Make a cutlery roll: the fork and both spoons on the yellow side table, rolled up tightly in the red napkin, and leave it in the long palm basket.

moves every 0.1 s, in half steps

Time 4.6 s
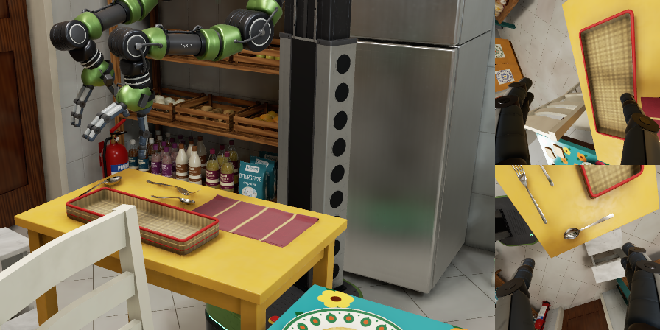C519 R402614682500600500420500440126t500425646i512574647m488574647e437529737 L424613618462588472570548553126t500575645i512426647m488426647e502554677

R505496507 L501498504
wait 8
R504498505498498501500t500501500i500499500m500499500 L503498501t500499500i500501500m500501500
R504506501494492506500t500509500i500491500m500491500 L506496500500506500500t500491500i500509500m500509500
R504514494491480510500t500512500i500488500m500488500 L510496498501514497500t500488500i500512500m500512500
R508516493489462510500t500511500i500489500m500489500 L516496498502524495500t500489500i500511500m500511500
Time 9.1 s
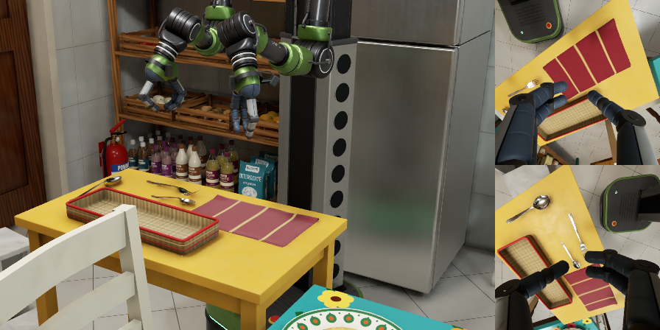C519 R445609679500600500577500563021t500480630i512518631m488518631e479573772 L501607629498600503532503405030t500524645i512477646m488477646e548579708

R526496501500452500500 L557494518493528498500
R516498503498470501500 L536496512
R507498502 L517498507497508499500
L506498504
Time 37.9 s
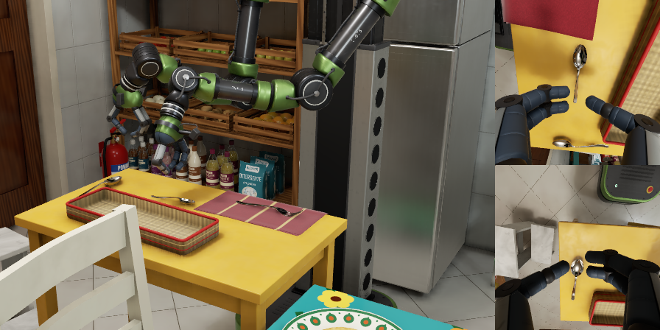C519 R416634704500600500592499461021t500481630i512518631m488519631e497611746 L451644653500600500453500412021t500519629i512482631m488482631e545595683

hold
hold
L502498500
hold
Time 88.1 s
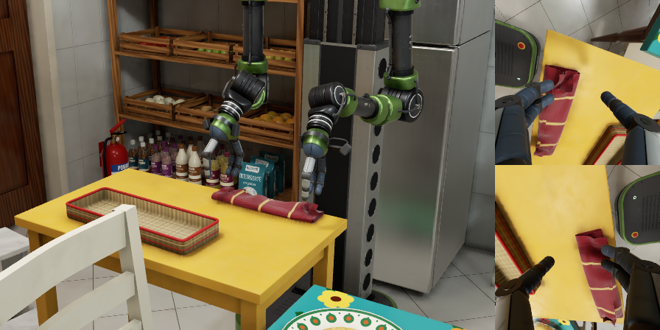C519 R483644654489598483567520571070t500456646i512543647m488543647e507611760 L538644619489598483466480408070t500544645i512457647m488457647e611610704

R465502438484492512500 L461502436480508510500
R465506438484492512500 L463508436482508508500
R469516444486494510500 L467518442484508506500
R474526454488496508500 L474530454488504506500
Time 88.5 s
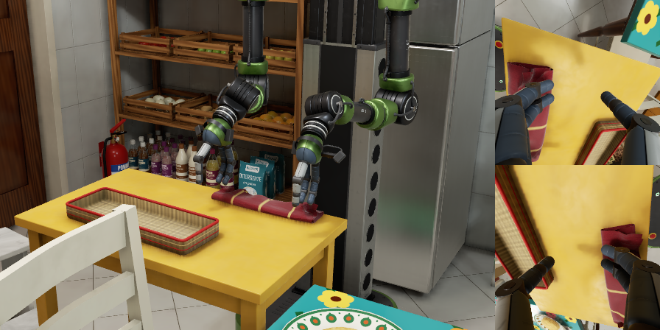C519 R478645645484596475563529572070t500456646i512543647m488543647e506611756 L532645610484596475463471412070t500544645i512457647m488457647e606611700

R482538468 L482540468492502504500
R488542480496498504500 L488544482
R496542492 L498540498
R502536504 L504532510
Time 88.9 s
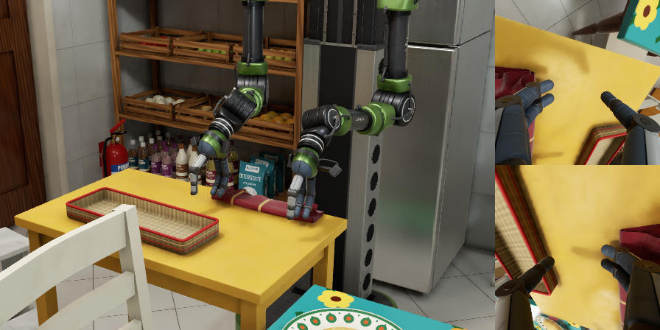C519 R474651639482594471561533571070t500456646i512543647m488543647e506611753 L529651604482594471463467413070t500544645i512457647m488457647e604611699

R510524518 L514518524
R518512530 L520506534
R522502536 L526498542
R524498542 L526492544
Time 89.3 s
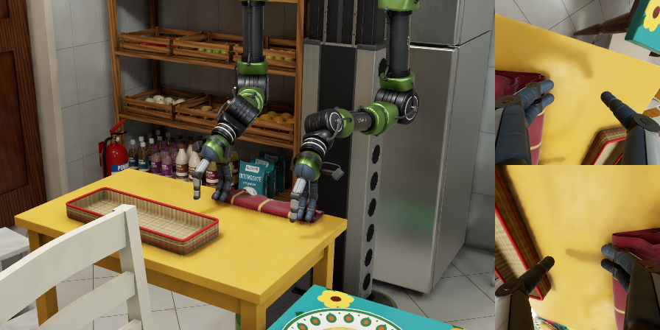C519 R476655643482594471561534572070t500456646i512543647m488543647e506611757 L532654609482594471463466413070t500544645i512457647m488457647e608610702

R524494542 L528494546
R526496544 L528494546
R526494542 L528496546
R526498544 L526498544
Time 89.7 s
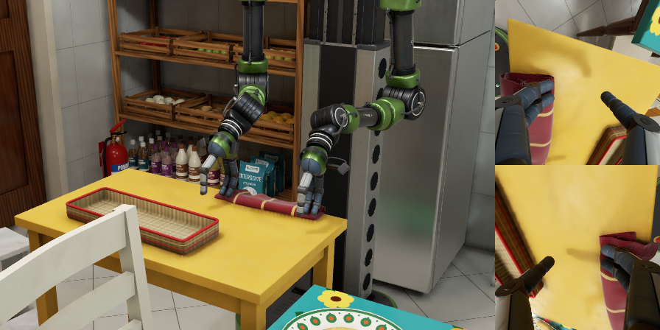C519 R480654648482594471561534571070t500456646i512543647m488543647e507611764 L536654615482594471463466414070t500544645i512457647m488458647e614609708

R526498542 L526498544
R524500542 L524500542
R520500536 L522500536
R516500526 L518500528
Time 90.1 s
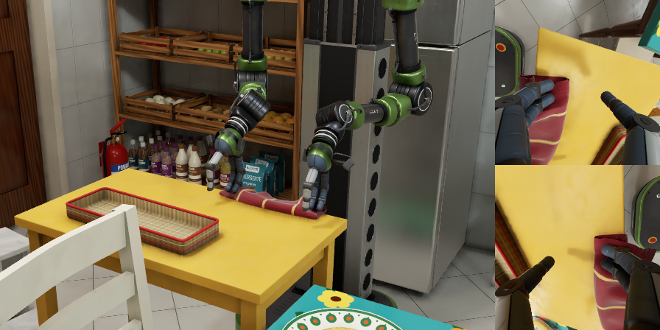C519 R484654656482594471561534571070t500456646i512543647m488543647e506610771 L540654622482594471463466413070t500544646i512457647m488458647e620606712

R510500516 L510500518
R506500508
hold
hold
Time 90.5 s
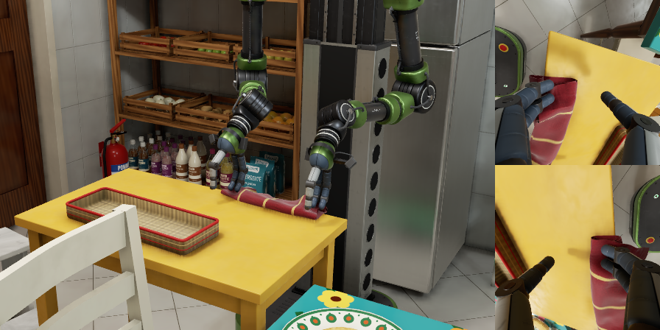C519 R486654658482594471561534571070t500456646i512543647m488543647e506609773 L542654624482594471463466413070t500544645i512457647m488458647e622606714

hold
R500492500502500498500 L500492500502500498500t500505500i500495500m500494500
R500482502506500496500 L500484500506500496500
R504472506512500492500 L500474502514500492500
R508468512518500488500 L504470508518500490500m500498500
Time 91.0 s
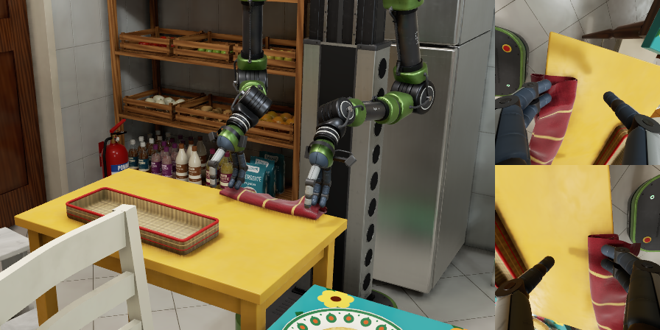C519 R486652658483595474562531572070t500456646i512543647m488543647e506610771 L542652624484595474462469413079t500548646i512453647m488452647e621606713

R516478524520500488500 L510478520520500488500
R522492536520500488500 L518494534520502488500
R526510542518500490500 L522510538518502488500
R524522540516500490500 L522526536516500490500
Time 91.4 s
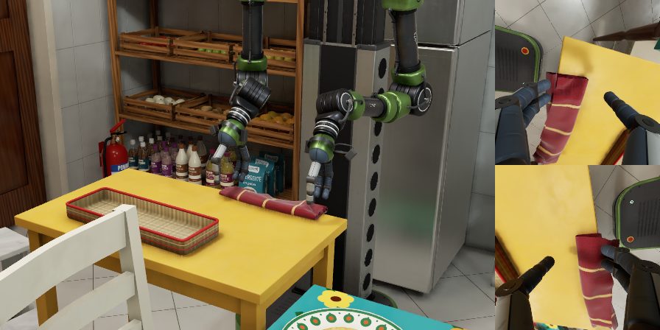C519 R489650662490598484564519575070t500456646i512543647m488543647e506610770 L544650629490598484460482410080t500549646i512452647m488452647e619607712

R516534528514500492500 L514536524514500492500
R508542514512500492500 L506544512512500494500
R500546502 L500544502510500494500
R498542496506500496500 L498540496
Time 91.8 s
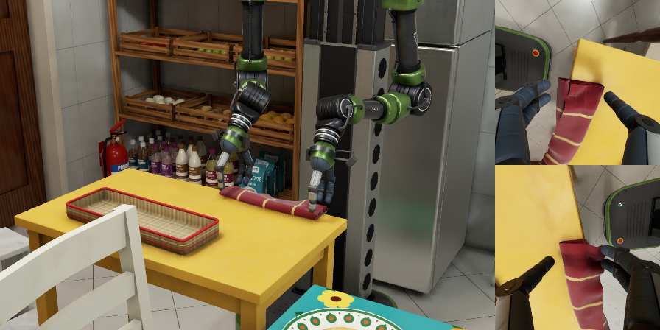C519 R491656666494599491564510576070t500456646i512543647m488543647e506610770 L546657632494599491460490409080t500549646i512452647m488452647e619607711

R496534496 L498530494
R498522498 L498522496
R500512500
L500506500
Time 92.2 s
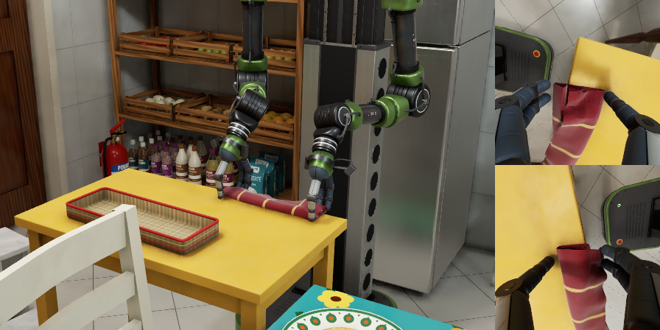C519 R490661665495600493564509576070t500456646i512543647m488543647e506610769 L545661631495600493460492409080t500549646i512452647m488452647e617607710

R500500500
hold
hold
L500498502
Rt500505500i500495500m500495500 Lt500495500i500505500m500504500
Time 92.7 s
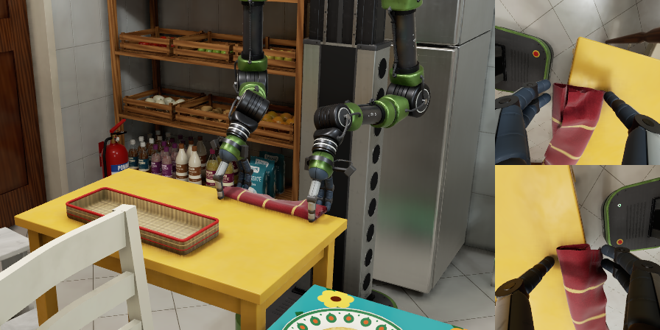C519 R490661665495600492564509576070t500456646i512543647m488543647e506610769 L545661631495600493460491409080t500549646i512453647m488452647e617607710

hold
R500498500502500498500i500495500m500495500 L500498500502500498500t500495500i500505500m500504500
R500498500504500498500t500505500i500495500m500495500 L498498500504500498500t500495500i500505500m500504500
R500498498506500496500t500505500i500495500m500495500 L496498498506500498500t500495500i500505500m500505500
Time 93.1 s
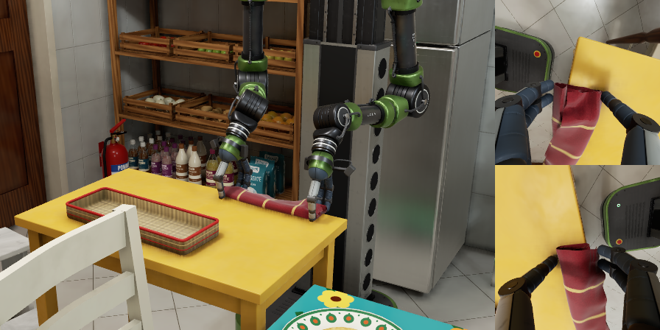C519 R490661665496600493564508576058t500462646i512537647m488537647e506610768 L545661631496600494460493409068t500542646i512459647m488457647e617608710

Rt500505500i500495500m500495500 L496498498506500498500t500495500i500505500
R500498498506500496500t500505500i500495500m500495500 Lt500495500i500505500m500505500
Rt500505500i500495500m500495500 L498496500504500496500t500495500i500505500m500505500
R500498500506500496500t500505500i500495500m500495500 L498498500504500496500t500495500i500505500m500505500
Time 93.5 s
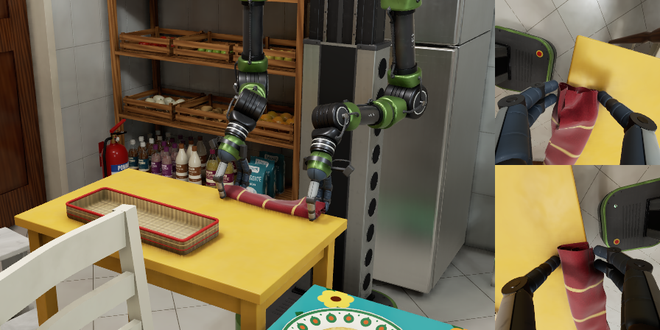C519 R490661664498600496564505576048t500466646i512531647m488531647e507611766 L544661630498600496460496409057t500537646i512464647m488462647e615608708

Rt500506500i500494500m500495500 L496498500506500496500t500495500i500505500m500505500
R500500500506500496500t500506500i500494500m500494500 L496498498t500495500i500505500m500505500
R500500500t500506500i500494500m500494500 L498498498506500498500t500495500i500505500m500505500
R500500500504500498500t500506500i500494500m500494500 L498498500504500498500t500495500i500505500m500506500
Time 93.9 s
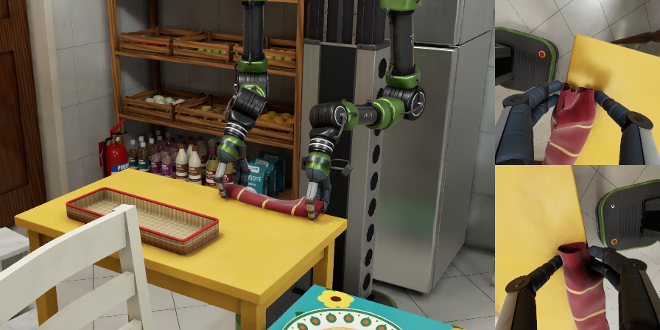C519 R490660664499600499564502576037t500471646i512524647m488525647e507611765 L544660630499600499459499409047t500532646i512470647m488468647e613609707

Rt500506500i500494500m500494500 L498500500t500495500i500505500m500506500
R500502500t500507500i500494500m500494500 L498500500t500495500i500505500m500506500
Rt500507499i500494499m500493499 L498500498t500495500i500505500m500506500
Rt500507499i500494499m500493499 Lt500495500i500505500m500506500
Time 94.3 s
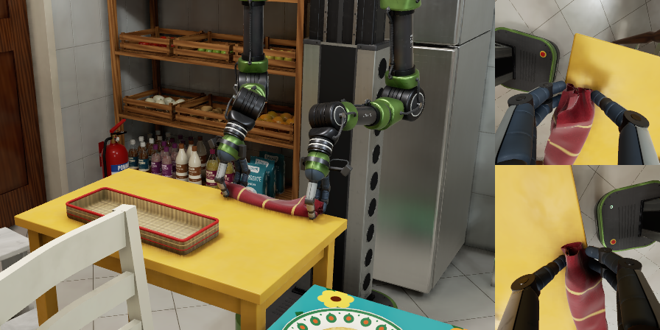C519 R490660664500600499564501577028t500477646i512520647m488524648e507611764 L544660630500600500459500409037t500528646i512475647m488474647e613609706

R498502498t500506499i500494499m500497499 Lt500495500i500505500m500506500
R498502496500500500500t500505500i500494500 L498500498t500495500i500505500m500501499
Rt500505500 L498502496t500494500i500501500
Rt500505500i500499499 Lt500494500
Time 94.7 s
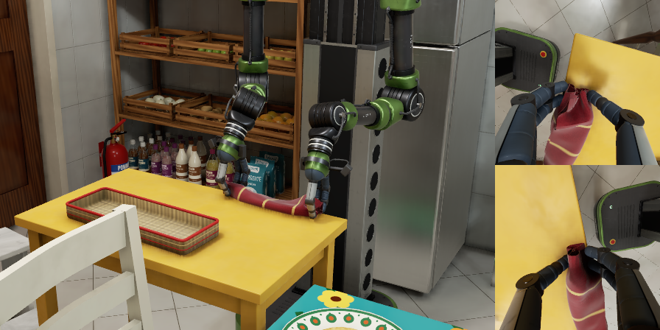C519 R490660664500600500564500577019t500485645i512519648m488523647e507611763 L544660629500600500459500409029t500521646i512477647m488474647e612609706

Rt500505500 L498502494t500494500
R496502496t500505500 L498502496t500494500
Rt500505500m500498499 L498502496t500494500i500502499
Rt500505500i500499500m500498500 Lt500494500i500502499
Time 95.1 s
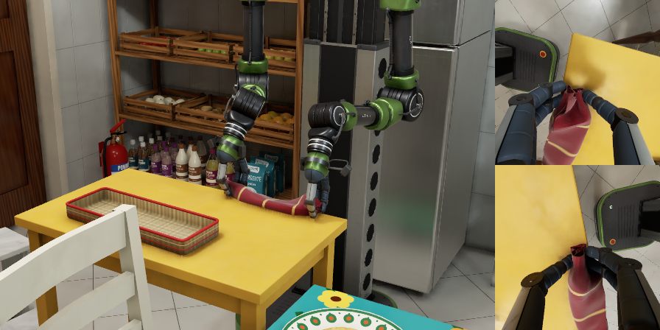C519 R490660664500600500564500577015t500490646i512520647m488524647e507611763 L543660629500600500459500409024t500515646i512474647m488475646e612609705

Rt500505500m500498500 L498502496t500494500
R498502498t500506500m500499500 Lt500494499i500502499
Rt500506499 L498502498t500494499i500502499
R498504496t500502499m500497499 L498502498t500494500i500502499
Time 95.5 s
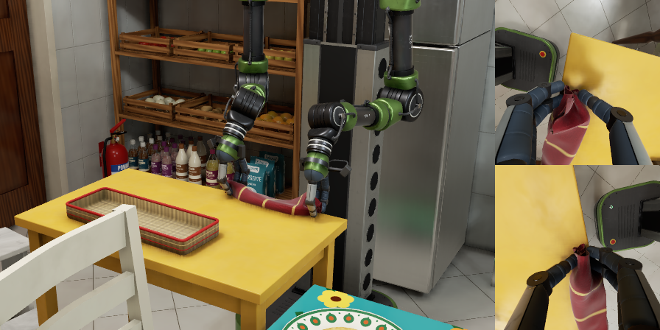C519 R490660664500600500564500577011t500495646i512521647m488525647e507611763 L543660628500600500459500409019t500509645i512473647m488475646e611610705

Rt500504497i500494498m500494498 L498500496i500501500
Rt500507496i500491497m500491497 Lt500496500i500501500
Rt500509496i500489497m500489498 L498502498t500495500
Ri500492498 Lt500497498i500503499m500503499
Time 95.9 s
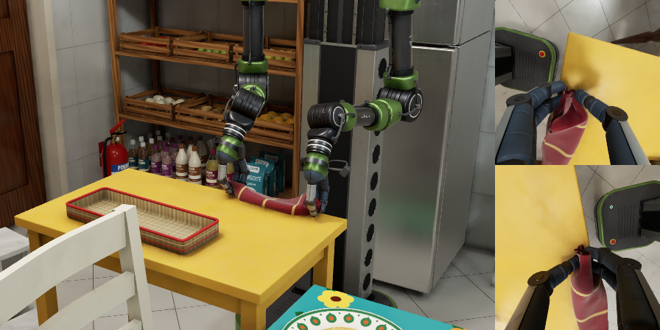C519 R490660664500600500564500577002t500500643i512518646m488520645e507611763 L543660628500600500459500409013t500504646i512473647m488475646e611610705

Rm500494499 Lt500494497i500507499m500507499
Lt500492495i500509498m500509498
L500500500
Li500505499
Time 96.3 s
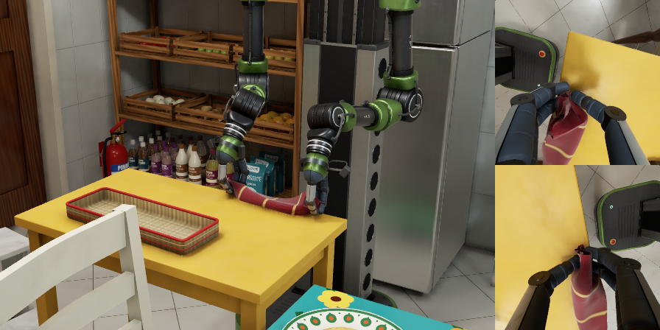C519 R490660664500600500564500577002t500500643i512518646m488519646e507611763 L543660628500600500459500409002t500499642i512480645m488479646e611610705

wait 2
Lm500506499
R498500498 L500496500
R496494496 L500492498
R494488492 L498484496t500495498
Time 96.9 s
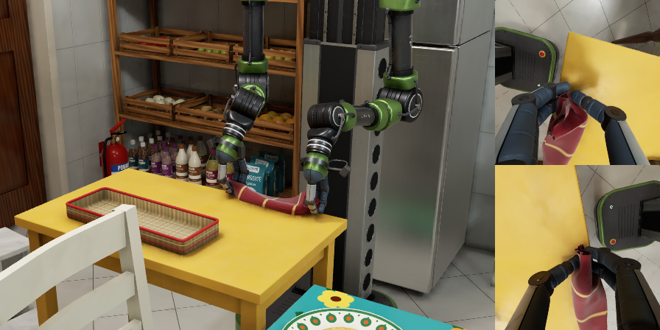C519 R490660663500600500564500577001t500500643i512518646m488519646e507611763 L543660628500600500459500409002t500499642i512481645m488479646e611610705

R492480488 L494476494
R486472484 L488468490
R480466482i500492498 L480462488i500503499
R468462482500502500500 L468460486
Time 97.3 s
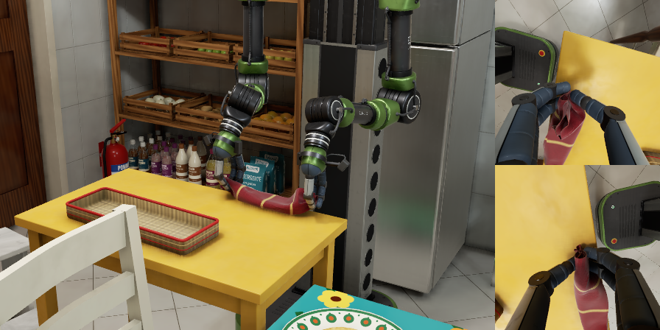C519 R488657661500600500564500577001t500500643i512517646m488518646e507611760 L541656626500600500459500409001t500498642i512481645m488479646e609610703

R456460480500504500500m500495499 L454460486m500507498
R446458483 L444460485
R438460483500506500500t500506497 L440462483500502500500
R436460485m500495498 L438464483
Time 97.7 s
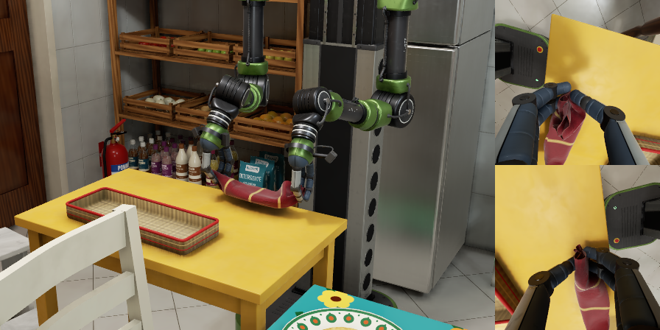C519 R478649657500600500566500575001t500500644i512517646m488518646e506611754 L532649623500600500459500409000t500498642i512482645m488479646e603611696

R434460485500506502500 L438464483
R440464487500506502500 L442466485
R450468489 L452470489
R466478492500504500500 L468478492
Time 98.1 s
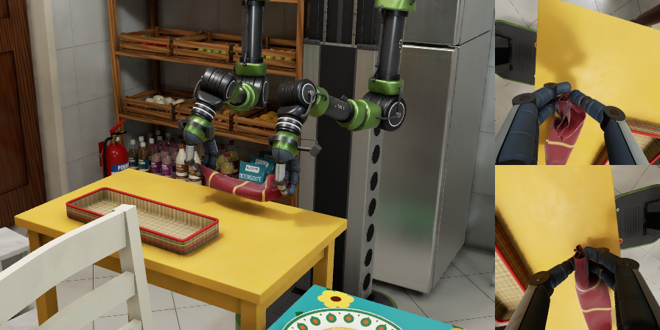C519 R469644655500600500569500573000t500500644i512517647m488518646e505611748 L522644620500600500459500409000t500498642i512482645m488479646e595611689

R480486496
L494494500
R498498502
hold
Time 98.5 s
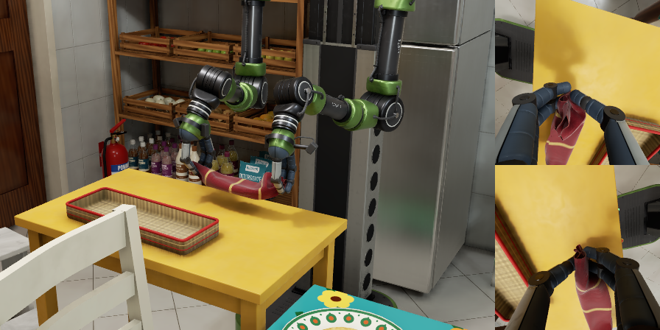C519 R467643654500600500569500572000t500500644i512517647m488518646e504611746 L521643620500600500459500409000t500498642i512482645m488479646e593611688

hold
R484498498 L484498496
R466496494 L466496492500502500500
R436492489500502500500 L436492485
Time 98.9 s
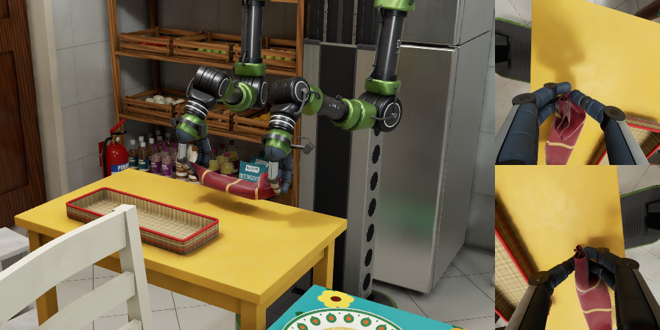C519 R464643654500600500569500572000t500500644i512517647m488518646e504611746 L518643619500600500458500409000t500498642i512482645m488479646e591611687

R416490483500504500500 L416490479500504500500
R400490481500506500500 L400490475
R396488479 L396490475500504500500
R396488479498504502500 L394488473
